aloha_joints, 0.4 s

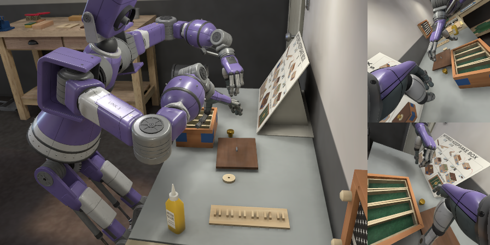R joints 103 34 -75 122 59 -72 41, 445 26 952, -2 2 -100, 68 73 0, 96, tips 15 -34 108, 21 128 109, 4 128 110, -13 129 106. L joints 127 78 -101 110 119 -47 -40, 477 239 973, 8 -15 -99, -49 85 -17, 14, tips 15 -32 125, 24 -61 125, 7 -61 125, -10 -40 66. Torso joints 397. Base. Camera 587 -1032 1507, -21 86 -46, 98 21 -6
[2.214, 1.365, -1.767, 1.926, 2.073, -0.817, -0.704, 0.15, 0.015, -0.032, 0.125, 0.024, -0.061, 0.125, 0.007, -0.061, 0.125, -0.010, -0.040, 0.066, 1.797, 0.594, -1.310, 2.137, 1.037, -1.258, 0.712, 1.00, 0.015, -0.034, 0.108, 0.021, 0.128, 0.109, 0.004, 0.128, 0.110, -0.013, 0.129, 0.106, 0.397, 0.000, 0.000, 0.000]

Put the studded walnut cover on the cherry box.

[2.215, 1.365, -1.766, 1.926, 2.073, -0.818, -0.703, 0.15, 0.015, -0.033, 0.125, 0.024, -0.062, 0.125, 0.007, -0.061, 0.125, -0.010, -0.040, 0.066, 1.803, 0.597, -1.331, 2.120, 0.901, -1.372, 0.969, 1.00, 0.015, -0.034, 0.108, 0.021, 0.128, 0.109, 0.004, 0.129, 0.110, -0.013, 0.129, 0.106, 0.397, 0.000, 0.000, 0.000]
